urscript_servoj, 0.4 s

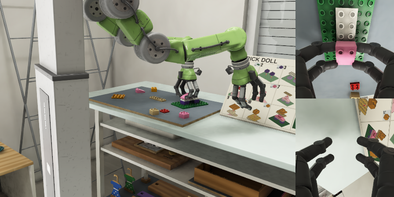R joints 10 -23 49 74 153 92 146, 523 -277 122, 39 -7 -92, 92 -4 40, 44, tips 18 -30 147, 18 30 146, -18 30 146, -18 -30 146. L joints -10 2 40 46 148 106 -111, 516 113 47, -2 -3 -100, 4 -100 3, 26, tips 18 22 129, 18 -20 129, -18 -20 130, -18 22 129. Torso joints 790. Base. Camera -381 -1041 416, 49 83 -25, 86 -50 2
servoj([0.1777, -0.3999, 0.8560, 1.3002, 2.6670, 1.6016, 2.5438]) # right
rq_move(166) # right
set_thumb([0.018, -0.030, 0.147]) # right
set_index([0.018, 0.030, 0.146]) # right
set_middle([-0.018, 0.030, 0.146]) # right
set_ring([-0.018, -0.030, 0.146]) # right
servoj([-0.1724, 0.0276, 0.6897, 0.8015, 2.5890, 1.8541, -1.9443]) # left
rq_move(202) # left
set_thumb([0.018, 0.022, 0.129]) # left
set_index([0.018, -0.020, 0.129]) # left
set_middle([-0.018, -0.020, 0.130]) # left
set_ring([-0.018, 0.022, 0.129]) # left
set_torso([0.790])
set_base([0.000, 0.000, 0.0000])

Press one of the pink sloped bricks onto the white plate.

servoj([0.1768, -0.3979, 0.8557, 1.2982, 2.6659, 1.6018, 2.5445]) # right
servoj([-0.1710, 0.0418, 0.6740, 0.7912, 2.5968, 1.8382, -1.9387]) # left
rq_move(232) # left
set_thumb([0.018, 0.016, 0.126]) # left
set_index([0.018, -0.009, 0.125]) # left
set_middle([-0.018, -0.008, 0.125]) # left
set_ring([-0.018, 0.010, 0.125]) # left
set_base([0.000, 0.000, -0.0001])
